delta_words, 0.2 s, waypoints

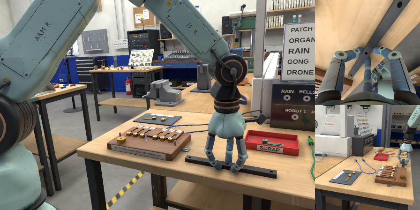R 166 315 556, 3 100 5, -46 6 -89, 27, tips 0 -19 148, 19 13 148, -19 12 149. Base. Camera 332, -2 25 97, 100 6 0

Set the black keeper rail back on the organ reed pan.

R right 1 up 5 tipaway 0 close 14t500507498i499495499m504493498 B500500500
